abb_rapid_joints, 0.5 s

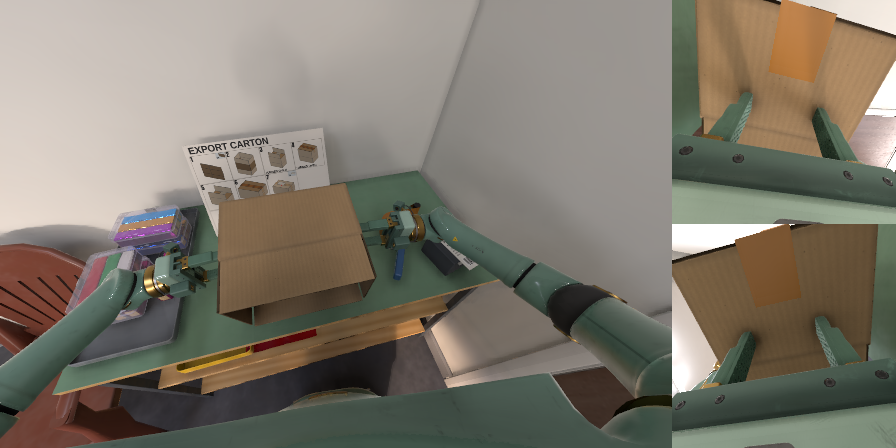R joints 35 39 -47 79 164 -77 0, 450 -105 192, -4 100 -1, 18 -1 -98, 70. L joints 12 50 -27 92 166 -72 -4, 413 196 192, 19 -98 1, -16 -2 99, 70. Torso joints 378. Base. Head -7 50. Camera 129 -9 631, 64 -8 -77, -12 -99 0
T_ROB_R: MoveAbsJ [35.1,38.7,-47.0,79.5,164.0,-77.2,0.5], vmax, fine, tool0;
T_ROB_R: g_MoveTo 70.2;
T_ROB_L: MoveAbsJ [12.3,49.6,-27.2,91.8,165.9,-71.7,-4.2], vmax, fine, tool0;
T_ROB_L: g_MoveTo 70.2;
Set_torso [378.2];
Set_base [0.0,0.0,0.0];
Set_head [-6.9,50.0];

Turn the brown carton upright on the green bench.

T_ROB_R: MoveAbsJ [30.3,44.7,-48.3,91.7,158.4,-55.2,10.9], vmax, fine, tool0;
T_ROB_R: g_MoveTo 69.9;
T_ROB_L: MoveAbsJ [4.7,54.3,-26.5,102.2,162.7,-50.4,3.6], vmax, fine, tool0;
T_ROB_L: g_MoveTo 69.9;
Set_base [0.1,-0.2,0.0];
Set_head [-6.8,50.0];
